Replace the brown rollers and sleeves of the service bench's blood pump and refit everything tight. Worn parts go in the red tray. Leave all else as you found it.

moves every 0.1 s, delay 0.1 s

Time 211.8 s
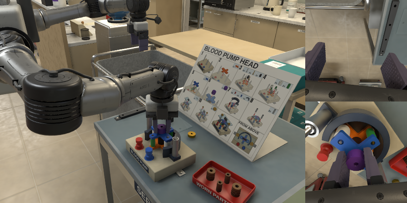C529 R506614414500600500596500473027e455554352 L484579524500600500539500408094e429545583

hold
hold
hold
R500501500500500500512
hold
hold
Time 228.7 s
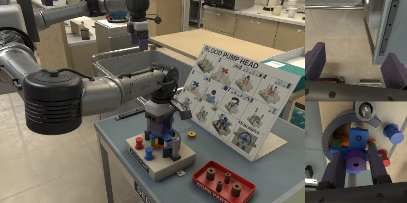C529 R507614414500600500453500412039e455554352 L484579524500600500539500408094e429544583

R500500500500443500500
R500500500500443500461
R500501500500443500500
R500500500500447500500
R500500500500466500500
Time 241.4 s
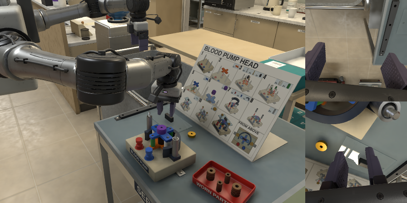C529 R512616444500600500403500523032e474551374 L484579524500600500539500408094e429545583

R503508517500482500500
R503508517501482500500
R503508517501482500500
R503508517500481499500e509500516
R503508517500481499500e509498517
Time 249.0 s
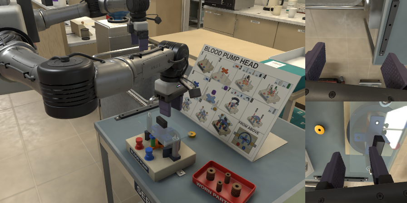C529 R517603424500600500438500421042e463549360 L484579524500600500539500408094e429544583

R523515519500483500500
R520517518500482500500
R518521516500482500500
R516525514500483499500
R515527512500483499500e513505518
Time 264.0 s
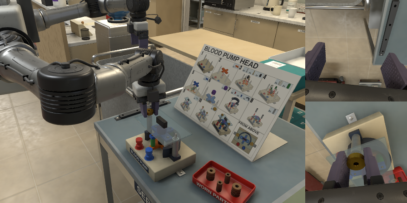C529 R497608429500600500600500505027e460551357 L484579524500600500539500408094e429544584

R500499500500534500500
R500499500500513500500
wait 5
R500498500
hold
hold
R500498500500500500510
hold
hold
hold
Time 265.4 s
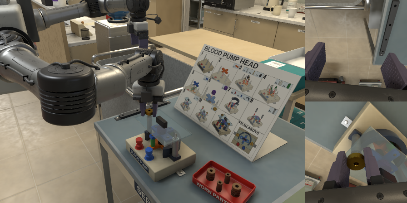C529 R497608429500600500599500485027e460552357 L484579524500600500539500408094e429544584

hold
R500500500
R500501500500488500500
R500501500500466500500e500496501
R500500500500449500500
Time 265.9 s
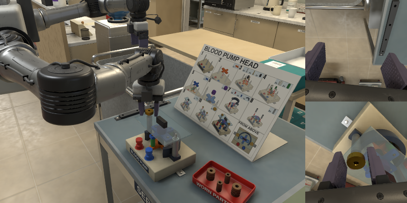C529 R497608429500600500600500507037e460551357 L484579524500600500539500408094e429544584

R500499500500443500500
R500500500500443500500
R500500500500443500500
R500500500500443500500e500498500
R500500500500443500500
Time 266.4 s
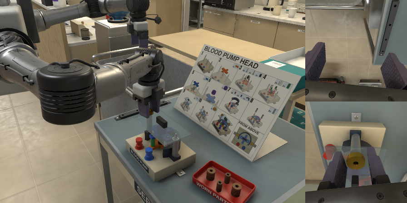C529 R497607430500600500554500584037e460551357 L484579524500600500539500408094e429544583

R500500500500443500500
R500500500499443500500
R500500500499443500500
R500500500500442500500e499498499
R500500500500442500500
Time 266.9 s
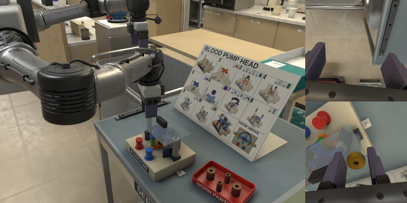C529 R497608430500600500454500589037e460551357 L484579524500600500539500408094e429544583

R500500500500443500500
R500500501500443500500
R500500500500443500500e500499500
R500500500500443500500
R500500500500443500500
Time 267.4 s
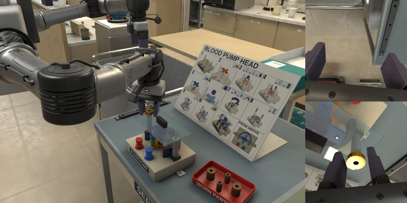C529 R497608430500600500400500505037e460551357 L484579524500600500539500408094e429544583

R500500500500443500500e499499499
R500500500500443500500
R500499500500443500500
R500500500500443500500
R500500500500443500500e500498500
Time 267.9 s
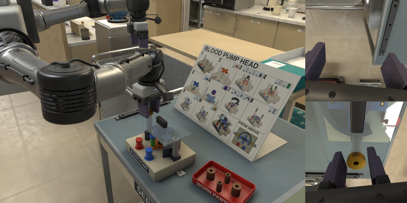C529 R497607430500600500446500416037e460552357 L484579524500600500539500408094e429545583

R500500500500443500500
R500500500500442500500
R500501500500443500500
R500500500500443500463e500499500
R500499500500443500500
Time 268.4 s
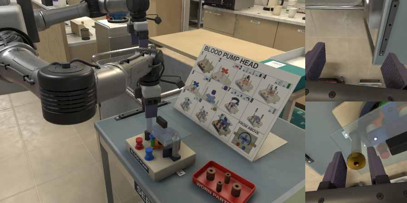C529 R497608430500600500545500411037e460551357 L484579524500600500539500408094e429544583

R500499500500455500500
R500500500500477500500
R500501500500506500500
R500501500500534500500e500499500
R500501500500552500500
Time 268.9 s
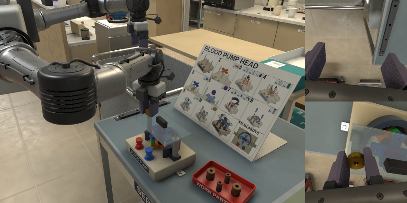C529 R497607430500600500569500428025e460551357 L484579524500600500539500408094e429544584

R500501500500557500500
R500501500500558500500e499499499
R500501500500558500500
R500501500500557500500
R500501500500557500500
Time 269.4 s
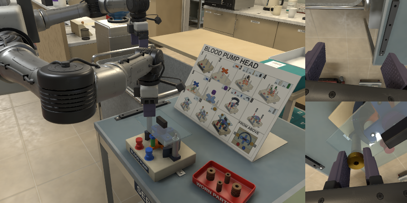C529 R497608429500600500472500404025e460551357 L484579524500600500539500408094e429544583

R500501500500557500500e500499500
R500501500500557500500
R500501501500557500500
R500501501500557500500e500500500
R500501501500558500500
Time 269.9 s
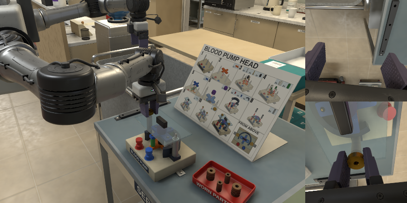C529 R497608429500600500406500465025e460551357 L484579524500600500539500408094e429544583

R500501501500557500500
R500501501500557500500e500498500
R500501501500558500500
R500501501500557500500
R500501501500557500500
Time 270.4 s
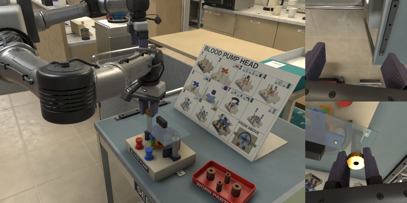C529 R497608429500600500430500572025e460551357 L484579524500600500539500408094e429544583

R500501501500557500500e500497500
R501501501500557500500
R501501500500557500500
R501501500500557500500
R501501500500557500500
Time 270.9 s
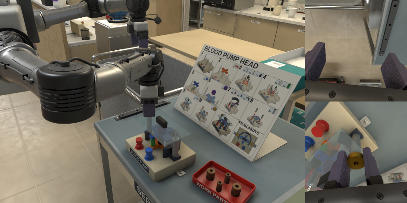C529 R497608429500600500527500596025e460551357 L484579524500600500539500408094e429544583

R501501500500557500500e500498500
R501501500500557500500
R501501500500557500500
R500500500500558500500
R500500500500558500500
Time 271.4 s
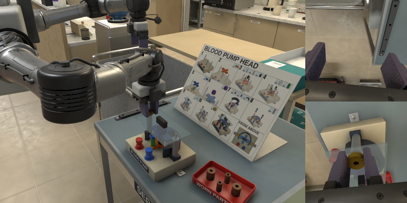C529 R497608430500600500594500535025e460551357 L484579524500600500539500408094e429545583

R500500500500545500500e500498500
R500500500500522500500
R500500500500506500500
hold
hold
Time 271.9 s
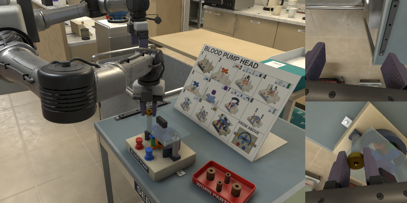C529 R497608430500600500599500484025e460551357 L484579524500600500539500408094e429544583

R500500500500499500512
hold
hold
hold
hold
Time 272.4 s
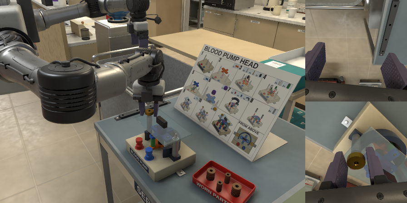C529 R497608430500600500599500485037e460551357 L484579524500600500539500408094e429544583

hold
R500500500500488500500
R500500500500466500500
R500500500500449500500
R500501500500444500500
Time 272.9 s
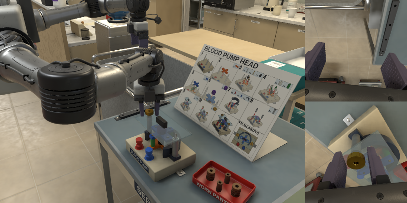C529 R497608430500600500596500527037e460552357 L484579524500600500539500408094e429544583

R500500500500443500500e500499500
R500500500500443500500
R500500500500443500500
R500500500500443500500e499498499
R500500500500443500500
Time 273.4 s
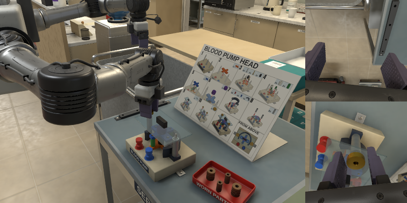C529 R497608430500600500515500599037e460551357 L484579524500600500539500408094e429544584

R500500500500442500500
R500500500500443500500
R500500500500443500500e499498499
R500500500500443500500
R500500500500443500500
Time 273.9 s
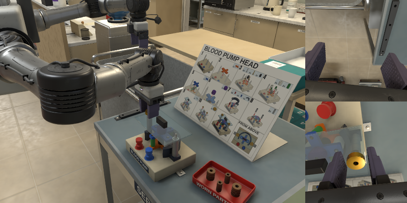C529 R497608430500600500429500570037e460551357 L484579524500600500539500408094e429545583

R500500500500443500500
R500500500500442500500
R500500500499443500500e501497501
R500500500500443500500
R501500500500443500500
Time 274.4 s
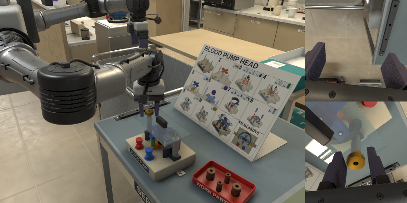C529 R497608430500600500404500473037e460551357 L484579524500600500539500408094e429544583

R500500500500443500500
R500500500500443500500e500499500
R500500500500443500500
R500500500500443500500
R500500500500442500500
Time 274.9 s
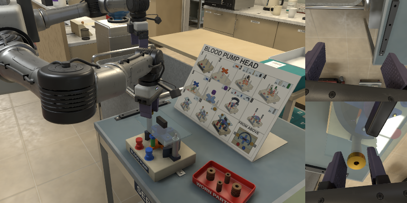C529 R497608430500600500485500401037e460552357 L484579524500600500539500408094e429544584

R500500500500443500500e499498499
R500500500500443500500
R500499500500443500463
R500500500500443500500
R500501500500455500500e500498500
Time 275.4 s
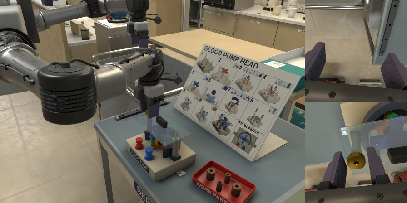C529 R497608430500600500577500436037e460552357 L484579524500600500539500408094e429544583

R500500500500477500500
R500499500500506500500
R500501500500534500500
R500501500500551500500
R500501500500557500500
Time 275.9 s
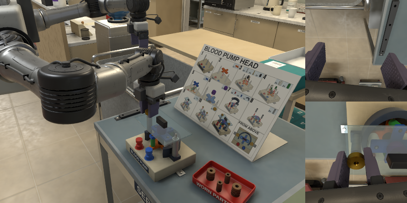C529 R497608430500600500553500416027e460551357 L485579524500600500539500408094e429544583

R500501500500558500500e500499500
R500501500500558500500
R500501500500557500500
R500501500500557500500e499499499
R500501500500557500500
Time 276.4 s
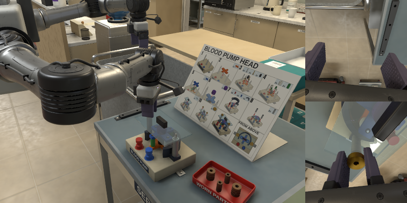C529 R497608429500600500453500412027e460551357 L484579524500600500539500408094e429544584

R500501501500557500500
R500501501500557500500
R500501501500557499500e500498500
R500501501500557499500
R500501501500557500500
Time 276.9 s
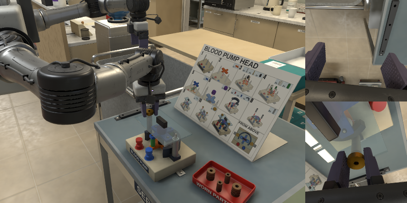C529 R497608429500600500400500496027e460551357 L484579524500600500539500408094e429544583

R500501501500558500500
R500501501500558500500
R500501501500557500500e500499500
R500501501500557500500
R501501501500557500500
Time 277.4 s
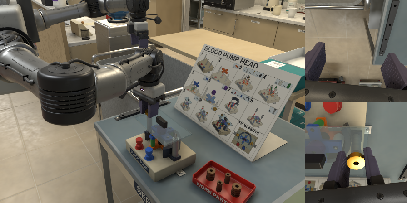C529 R496608429500600500455500589027e460551357 L484579524500600500539500408094e429544584

R501501501500557500500e500498500
R501500500500558500500
R501500500500557500500
R501500500500557500500
R501500500500557500500
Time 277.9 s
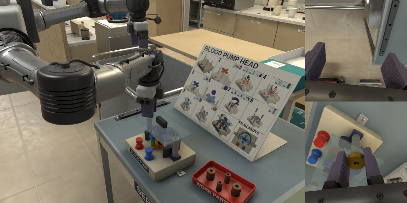C529 R496608430500600500545500589027e460552357 L484579524500600500539500408094e429544583

R501500500500558500500e500499500
R501500500500558500500
R501500500500557500500
R500500500500557500500e501498502
R500500500500545500500
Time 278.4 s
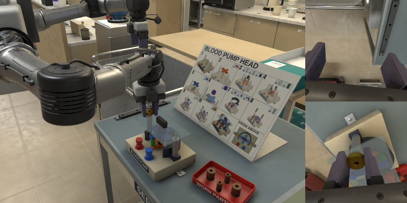C529 R497608430500600500600500496027e460551357 L484579524500600500539500408094e429544583

R500500500500523500500
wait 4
R500501500
hold
hold
R500501500500500500510
hold
hold
hold
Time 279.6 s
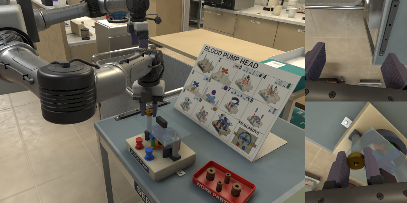C529 R497608430500600500599500485029e460551357 L484579524500600500539500408094e429544584

hold
hold
R500500500500488500500
R500500500500467500500
R500500500500452500500
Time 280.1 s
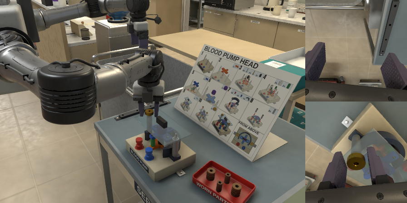C529 R497608430500600500600500506037e460552357 L484579524500600500539500408094e429544584

R500500500500447500500
R500500500500446500500e499498499
R500500500500446500500
R500499500500445500500
R500500500500445500500
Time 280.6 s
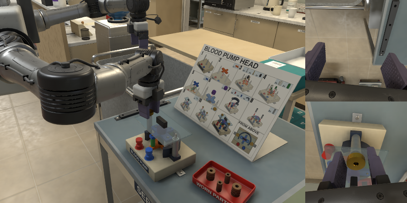C529 R497608430500600500550500587037e460552357 L484579524500600500539500408094e429545583

R500501500500446500500e500498500
R500500500500446500500
R500499500500446500500
R500500500500446500500
R500501500500446500500e500498500
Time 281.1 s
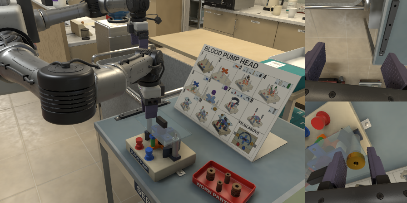C529 R497608430500600500455500589037e460552357 L484579524500600500539500408094e429544583

R500500500500446500500
R500499500500446499500
R500500500500446500500
R500501500500445500500
R500500500500445500500e501498502
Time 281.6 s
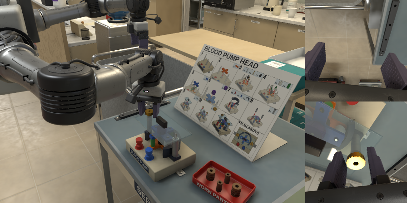C529 R497608430500600500401500511037e460552357 L484579524500600500539500408094e429544583

R500500500500446499500
R500499500500446499500
R500500500500446500500
R500500500499446500500e501499501
R500500500500445500500
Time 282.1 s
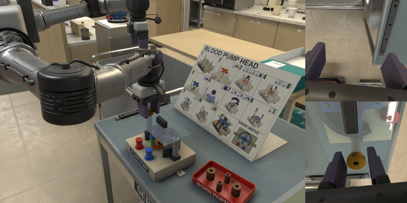C529 R497608430500600500436500423037e460552357 L484579524500600500539500408094e429544583

R500500500500446500500
R500501500500446500500
R500500500500446500500e499497499
R500500500500445500463
R500499500500446500500
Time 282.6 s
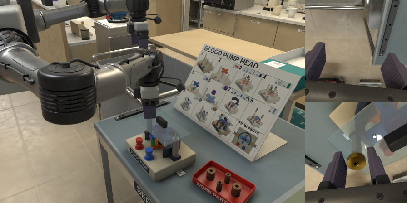C529 R497608430500600500539500408037e460551357 L484579524500600500539500408094e429545583

R500500500500458500500
R500500500500479500500
R500500500500505500500
R500501500500530500500
R500501500500545500500e500498500
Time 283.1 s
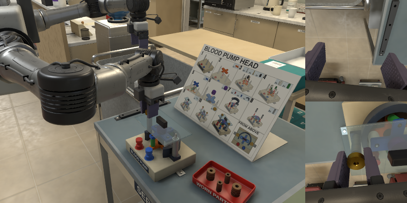C529 R497608429500600500547500412027e460552357 L484579524500600500539500408094e429544583

R500501500500550500500
R500501500500550500500
R500501500500550500500
R500500500500550500500e500498500
R500500500500550500500
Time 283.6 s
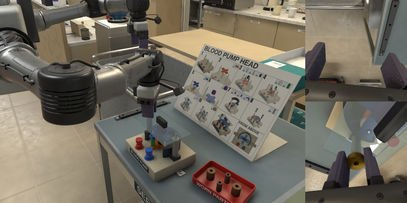C529 R497608429500600500451500413027e460551357 L484579524500600500539500408094e429544583

R500500500500550500500
R500500500500550500500
R500500500500550500500
R500500500500550500500e499498499
R500500500500551500500
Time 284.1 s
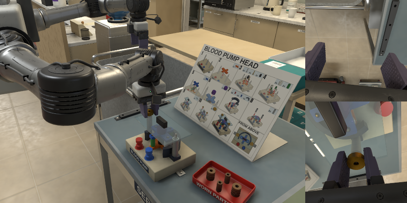C529 R497608429500600500403500476027e460551357 L484579524500600500539500408094e429544584

R500500501500551500500
R500500501500550500500
R500500501500550500500
R500500500500540500500e499498499
R500500500500522500500
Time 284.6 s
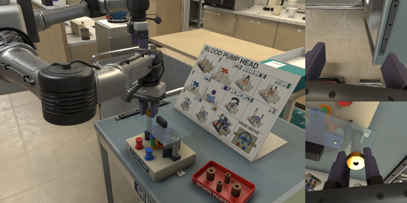C529 R497608430500600500418500557027e460552357 L485579524500600500539500408094e429544583

hold
hold
hold
R500500500500524500500
R500500500500543500500
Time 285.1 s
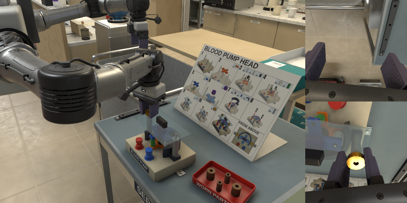C529 R497608430500600500429500570027e460551357 L485579524500600500539500408094e429545583

R500500500500534500500
R500500500500513500500
hold
hold
R500500500500523500500
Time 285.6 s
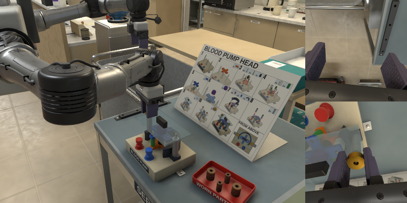C529 R497608430500600500453500588026e460552357 L484579524500600500539500408094e429545583

R500500500500546500500e500498500
R500500500500556500500
R500500500500555500510
R499500500500536500500
hold
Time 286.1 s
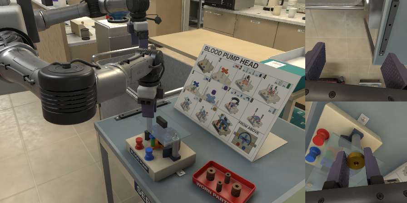C529 R497608429500600500533500595026e460552357 L484579524500600500539500408094e429544583

hold
hold
hold
hold
hold
R501486500
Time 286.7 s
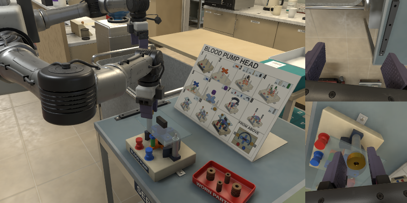C529 R496608429500600500533501594037e460552357 L484579524500600500539500408094e429544583

R502473498500499500505
R506475489500494500500
R511486478500488500500
R515495470500484500500e485500487
R518501465500482500500
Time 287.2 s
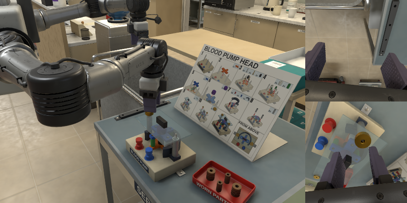C529 R501599422500600500518500598042e456551353 L484579524500600500539500408094e429544584

R519504464500482500500
R519504463500482500500
R519504464500481500500
R519505463500481500500
R519506464499481499500
